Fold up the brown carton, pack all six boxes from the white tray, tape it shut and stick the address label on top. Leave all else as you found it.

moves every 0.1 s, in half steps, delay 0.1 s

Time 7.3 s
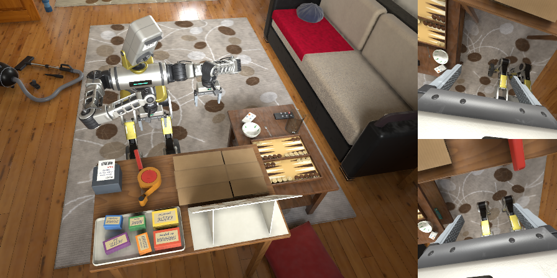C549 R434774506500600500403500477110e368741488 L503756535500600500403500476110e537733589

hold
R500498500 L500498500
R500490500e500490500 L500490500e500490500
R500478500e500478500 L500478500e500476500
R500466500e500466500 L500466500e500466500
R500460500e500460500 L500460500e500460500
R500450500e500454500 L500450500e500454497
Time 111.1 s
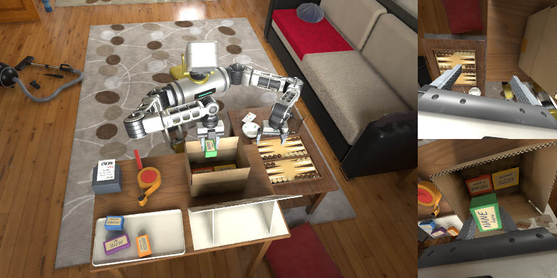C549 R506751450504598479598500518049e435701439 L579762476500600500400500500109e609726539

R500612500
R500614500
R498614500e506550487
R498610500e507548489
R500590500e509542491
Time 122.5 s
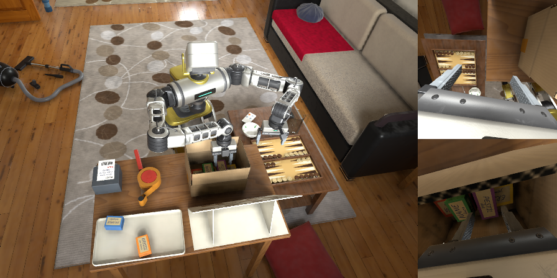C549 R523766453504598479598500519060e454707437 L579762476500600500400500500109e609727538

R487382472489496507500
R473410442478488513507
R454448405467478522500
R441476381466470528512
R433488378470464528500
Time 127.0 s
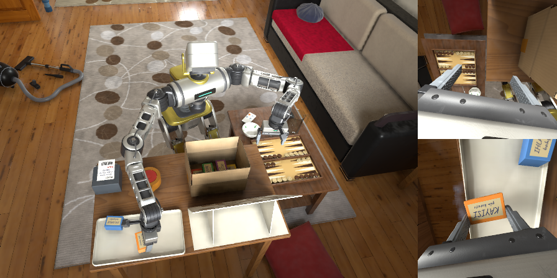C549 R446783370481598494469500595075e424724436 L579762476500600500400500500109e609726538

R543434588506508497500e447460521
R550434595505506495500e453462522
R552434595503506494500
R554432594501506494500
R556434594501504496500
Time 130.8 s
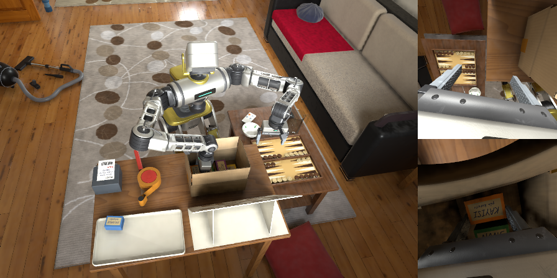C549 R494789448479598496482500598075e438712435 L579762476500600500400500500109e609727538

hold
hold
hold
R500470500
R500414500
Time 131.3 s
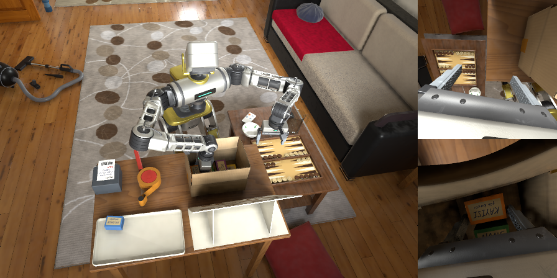C549 R494787448479598496482500598085e438711436 L579762476500600500400500500109e609727538

R500374500e479440520
R500364500e483436524
R493372493500504498500e475448525
R476386481499514494500
R451420461495528489500
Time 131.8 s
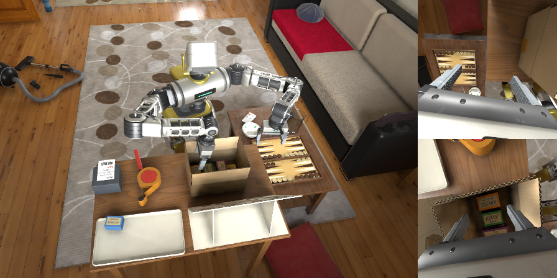C549 R493756446481598496484501599085e430697442 L579762476500600500400500500109e609727538

R423466440490542485500
R409502428488550480500
R405518425487554478500
R405524425484554480500e396558543
R405532427482554482500e407560548
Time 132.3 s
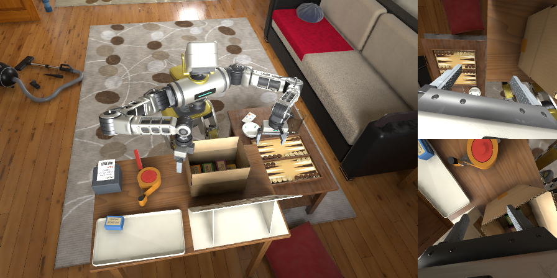C549 R471751430496600491527510596085e401709450 L578762476500600500400500500109e609727539

R405538427482554482500e417568552
R407542427480552481500e428566555
R406546429480552481500
R406548431480554481500
R406552433480554481500
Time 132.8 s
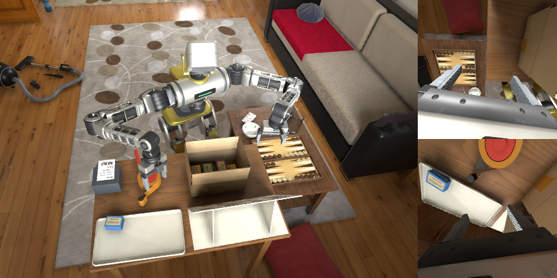C549 R446762410506596474571514569085e383726465 L579762476500600500400500500109e609726539

R406552433480552481500
R404552435480552483500
R399550437480554483500
R401546443480552481500e485536540
R404540447482548484500
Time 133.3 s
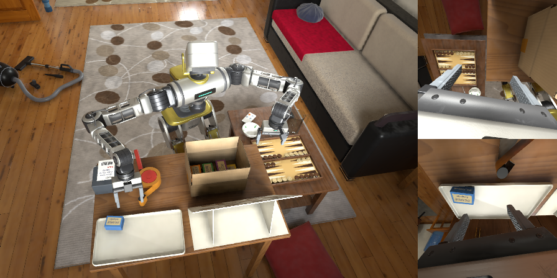C549 R419775393504589455597508524085e376737478 L579762476500600500400500500109e609726539

R425530458485538488500
R455518476491522493500
R481506490
R494502497498504500500
R498500500500502500500
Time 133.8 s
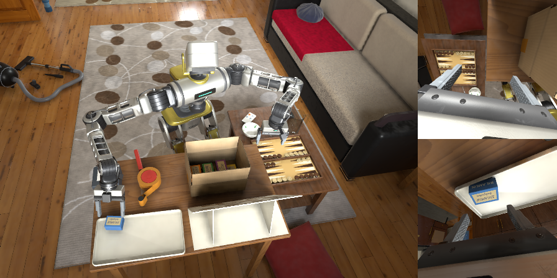C549 R405781386500585447600500500085e375739480 L579762476500600500400500500109e609726539

hold
hold
R504530499
R506562497500502500500
R504572499
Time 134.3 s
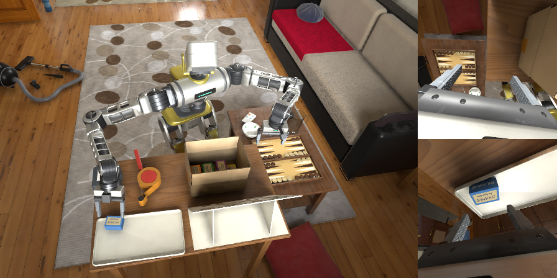C549 R406788386499585447600500499085e375738480 L579762476500600500400500500109e609726539

R502562500
R500544502e501484492
R500526500500500500497
R502514500
R500506500500500500497
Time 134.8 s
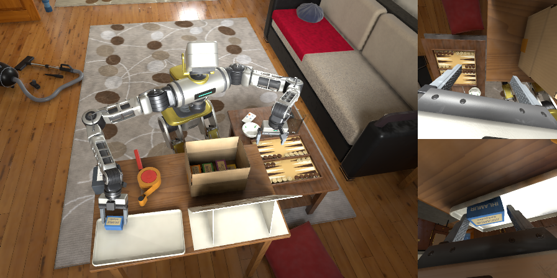C549 R406798386499585447600500499082e375735478 L579762476500600500400500500109e609726538

hold
R500500500500500500497
hold
R500500500500500500497
hold
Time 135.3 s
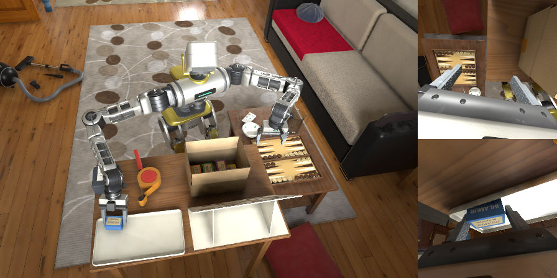C549 R406799386499585447600500499073e376735478 L579762476500600500400500500109e609726538

R500500500500500500497
hold
R500500500500500500497
hold
R502492500500500500497
R506454503498498500500
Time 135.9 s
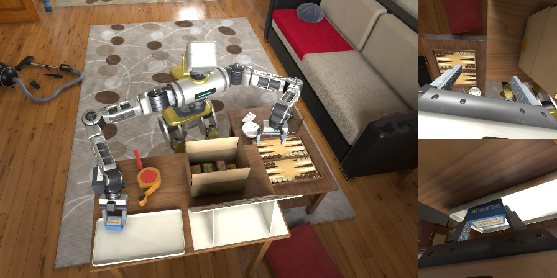C549 R406798386499585447600500499069e375735478 L578762476500600500400500500109e609726538

R513416508498496500500
R543408524498486498500
R575420540496476498500
R592428550496470498500e496510512
R600432553496466499500e502508498
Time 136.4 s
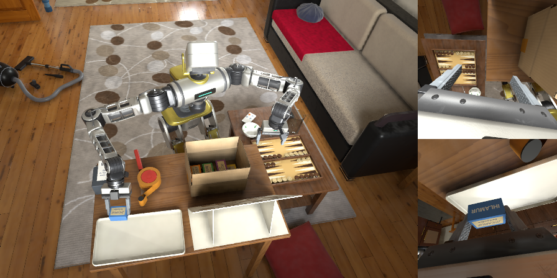C549 R418778392507583445599499512069e374737482 L579762476500600500400500500109e609726538

R604434554496464499500
R606438554496464499500
R606440554498464500500
R606440552498464500500
R608444554498462502500
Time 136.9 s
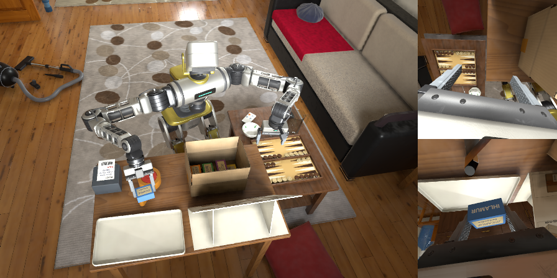C549 R448759408527581448589500546069e376734476 L579762476500600500400500500109e609726538

R610448555498460502500
R612452557500458502500
R611456559502458502500
R613460559501456504500
R613466561499454504500e562436441
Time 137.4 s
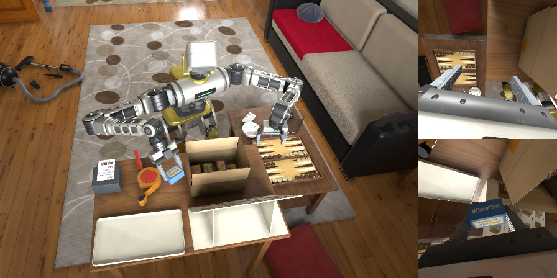C549 R475748422541582460568502573069e388721459 L578762476500600500400500500109e609726538

R615474563502454502500
R613480563502452502500
R615488563504450502500
R617494564504450502500e597456454
R617500565504448501500e602462461
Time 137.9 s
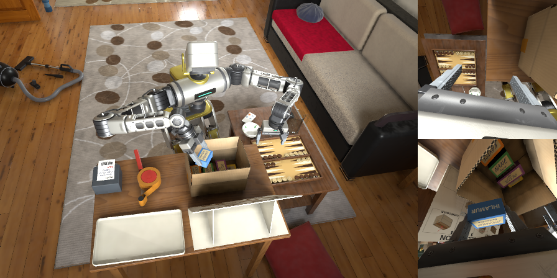C549 R506742439551584482529503596069e410706445 L578762476500600500400500500109e609726538

R615506563504448501500
R608508556502450500500
R597508549502456498500
R565506531502470498500
R532504514502486498500
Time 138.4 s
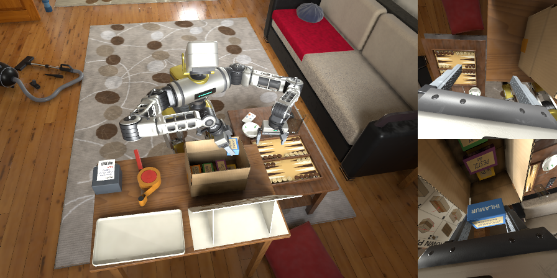C549 R535744455552585508483500599069e436703438 L579762476500600500400500500109e609726538

R512500502500496498500
R504500499
hold
hold
hold
hold
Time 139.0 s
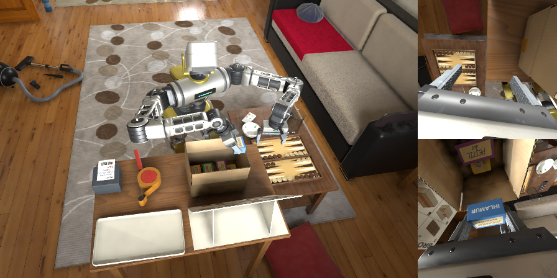C549 R537744456552585510482500598069e438704438 L579762476500600500400500500109e609726539

R500548500
R500596500e499532490
R498616500e503536490
R498612500
R498614500
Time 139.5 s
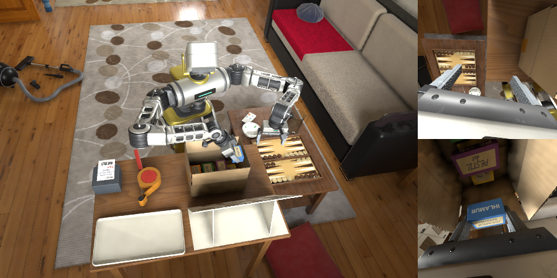C549 R537769456552585510482500598069e438712435 L579762476500600500400500500109e609727538

R500610500
R500592502
R500568500
R498540498
R500518500
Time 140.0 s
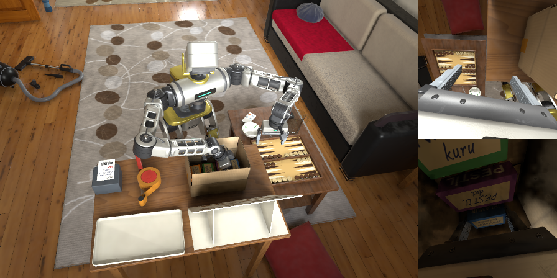C549 R537788456552585510482500598069e441722434 L579762476500600500400500500109e609727538

R500506500
R500502500
hold
hold
R500500500500500500510
hold
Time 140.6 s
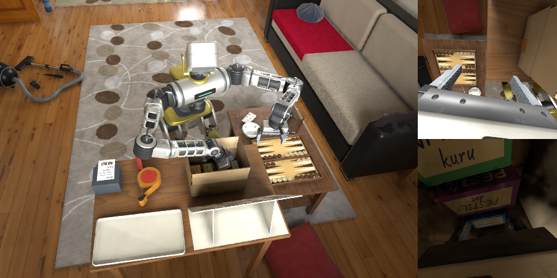C549 R537789456552585510482500598079e441723434 L579762476500600500400500500109e609727538

hold
R500500500
R500482500
R500450500e494470503
R500444500
R500470500
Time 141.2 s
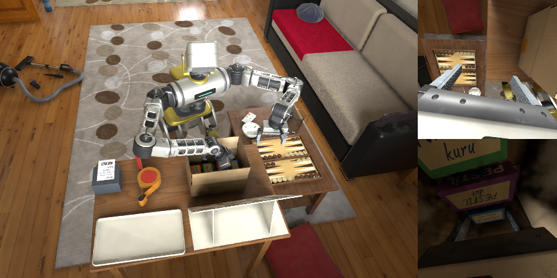C549 R537782456553585509482500598079e440718434 L579762476500600500400500500109e609726538

R500494500
R500500500
hold
R500498500 L500496500
R500488500e502486500 L500488500e500486500
R500474500e502470500 L500474500e500472500
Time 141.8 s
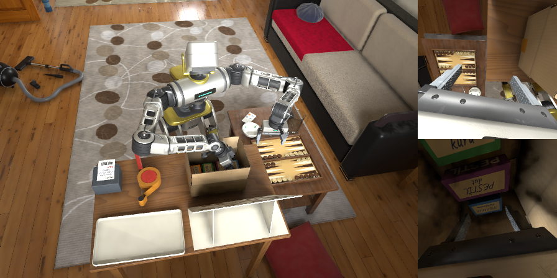C549 R537780456552585510482500598079e440717434 L579761476500600500400500500109e609725538

R500462500e502458500 L500462500e500460500
R500452500e500454500 L500452500e500454498
R500442500e500450500 L500442500e498450498
R500446500e500452500 L500446500e498450498
R500452500e500454500 L500452500e500452500
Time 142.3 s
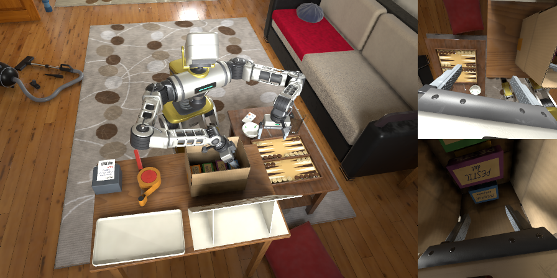C549 R537766456552585509482500598079e439704434 L578747476500600500400500500109e609713538

R500456500e502456500 L500458500e500456500
R500456500e500454500 L500456500e500456500
R500456500e500454500 L500456500e500454500
R500454500e500454500 L500454500e500454500
R500456500e500456500 L500456500e500456500
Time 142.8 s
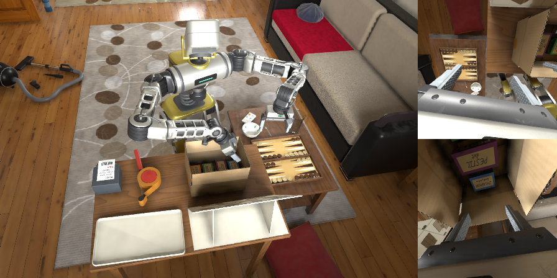C549 R537755456552585510482500598079e439692434 L578737476500600500400500500109e609700538

R500458500e500458500 L500458500e500456500
R500464500e502460500 L500464500e500460500
R500474500e502466498 L500472500e500466502
R500486500
hold
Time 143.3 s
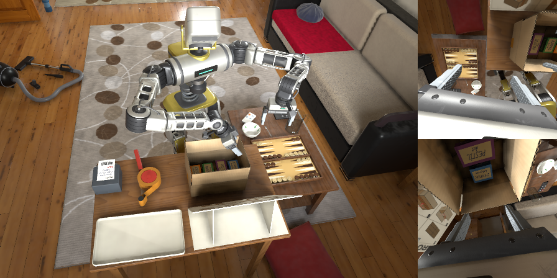C549 R537745456552585509482500598079e440683434 L578727476500600500400500500109e609691539

hold
hold
hold
R488506454514520498493 L500498500
R473512410529538496484
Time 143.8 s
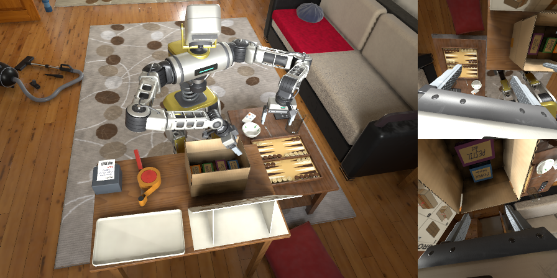C549 R536745453553584510487497599072e437684434 L579727476500600500400500500109e609691539

R462514392533546494500
R457510400533546494491
R447508408533544492500
R436508417534544490488
R425506428536544490500
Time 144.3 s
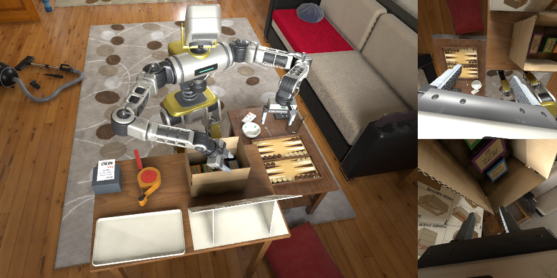C549 R523748426563577511527465590042e419693437 L579727476500600500400500500109e609691539

R415506443536542490486
R404506461536542490500
R398506481537540491485
R395510505539540493500
R396512521541538495487
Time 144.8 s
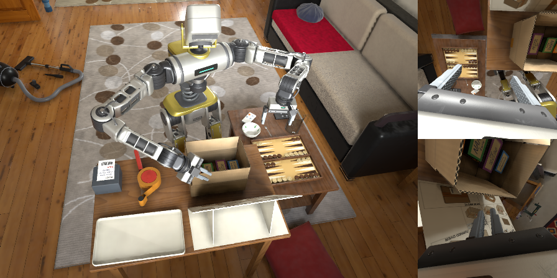C549 R499750417573568510550438560013e397697450 L578727476500600500400500500109e609691539

R407514534543536497500
R418518542542536501500
R434520546542536505500
R448520546541536507500
R460520543543538508500
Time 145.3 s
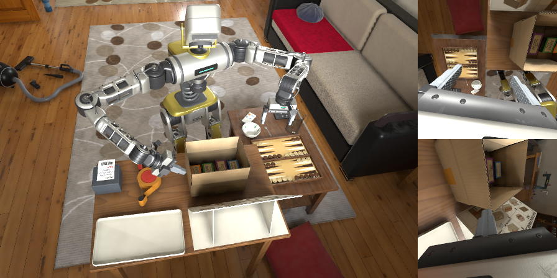C549 R477754428576564509563424512000e381695467 L578727476500600500400500500109e609691539

R469520538541538509500
R478516533541538511500
R484516530541538511500
R489514525539538513500e492500513
R493514521538538515500e495502507 L494504497500498500500
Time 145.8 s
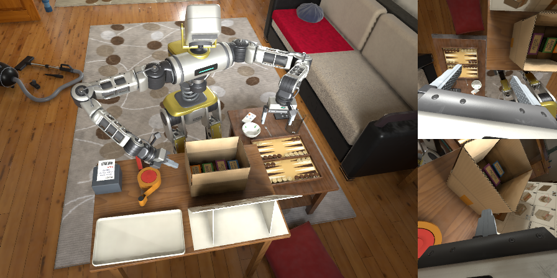C549 R470760438572569507564438455000e377694474 L578727476500600500400500500109e609692538

R498512518538538515500e498502504 L461520487500494500500e494488481
R500510516538540515500 L428540477500490500500e481490457
R502510512536540515500e502500496 L411550472500488500500e473506442
R507510511536540515500 L409552472500488500500e468520437
R509508507536542515500 L411550470500488500500e464520435
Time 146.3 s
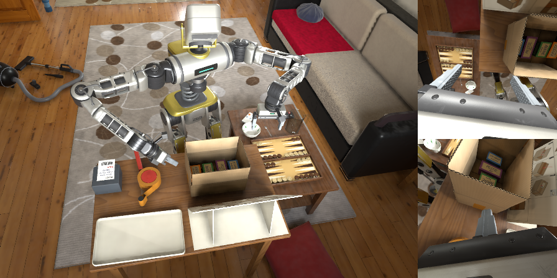C549 R470762442565576507550465421000e378694473 L563736471500600500400500492109e604692527

R509506507536542517500 L411550470500488500500
R509506505534538517500 L415546473500490500500
R510504503530534514500 L424540476500490502500
R506502501521524509500 L452528484
R504500501511512506500 L477514493498496500500
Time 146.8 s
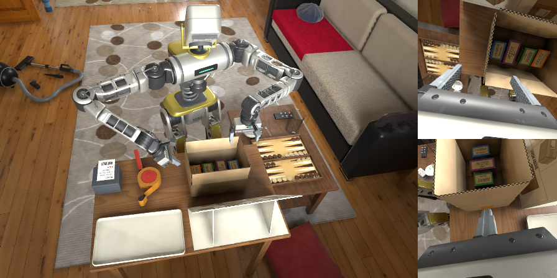C549 R472764443557582510521497402000e380695468 L541748464500600501402500482109e593698513

L492504499498498500500
hold
hold
L496520498
L493542495
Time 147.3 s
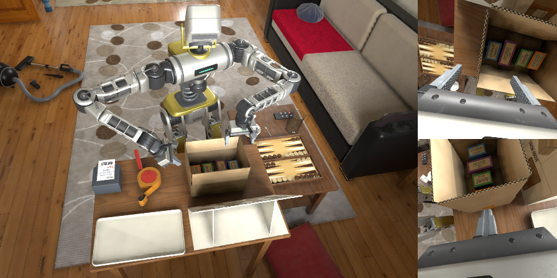C549 R473764443556582511518500402000e381695467 L539750463500600500402500481109e592699512

L490548497
R504500501 L486540496
R524500501 L476524495
R546502502 L468510496
R552502505 L474500495
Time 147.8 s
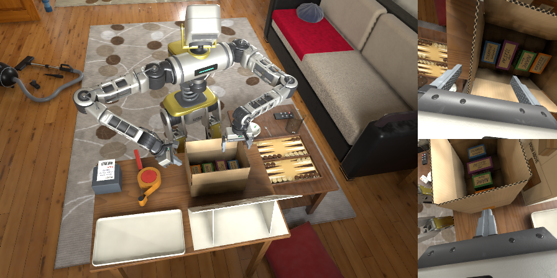C549 R476764443556582511518500402000e384696463 L535759462500600500402500481109e588704509

R548502506 L482500496
R545506508 L480500495
R547514510 L474502497e484496486
R545524510 L463506493e476496481
R541532509500498498500 L453512492
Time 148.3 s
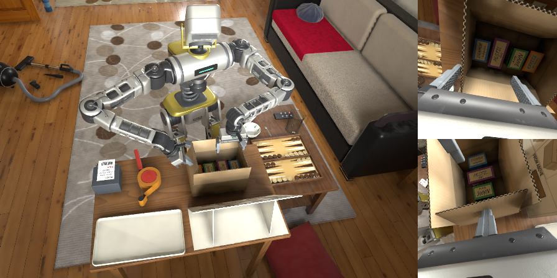C549 R489766445556582510518500402000e392700454 L529760461501600500402501481109e584704505

R531536506 L447522491
R522538503 L447532491
R514536502 L451542492
R508536501 L459548493
R504524499 L468552496
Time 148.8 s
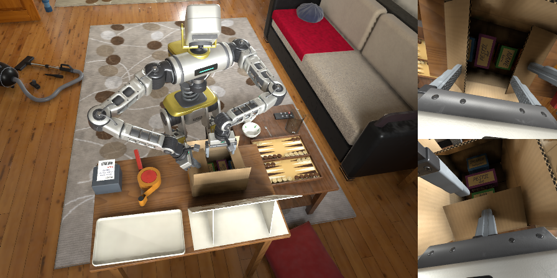C549 R496774447557582511519500402000e398704450 L517768459501600500402501481109e574709500

R500512498 L478550497
L488542498
R494500497 L494532499
R473472488 L496520501
R446442479 L498512502
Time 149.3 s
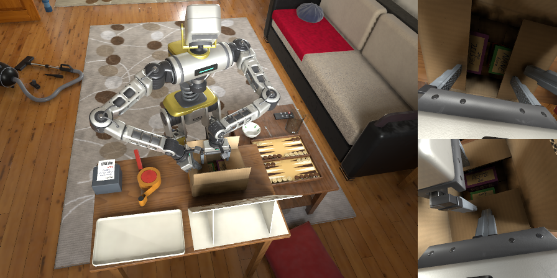C549 R495775446556582511519500402000e396703451 L513778458501600500402501481109e571714500

R432432467
R431440457
R436446445500500500500
R444454436500500498500
R470468421501500494500
